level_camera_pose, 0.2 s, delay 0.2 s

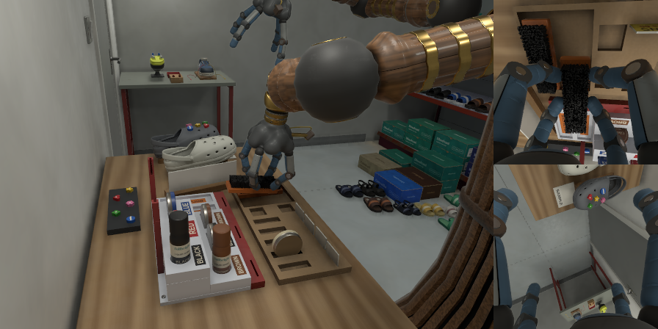R 34 117 1250, -37 91 16, -68 -39 62, 195, tips 0 -110 179, 109 0 179, 0 109 179, -109 0 179. L 58 445 905, -13 99 8, 85 15 -50, 53, tips 0 37 178, 37 -2 178, 2 -36 177, -35 2 178. Camera 531, 1 40 91, 100 -3 0
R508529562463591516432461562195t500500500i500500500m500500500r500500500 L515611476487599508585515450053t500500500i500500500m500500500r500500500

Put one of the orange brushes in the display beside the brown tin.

L494603469477596516583528453038t500488495i482508492m495517493r517494493
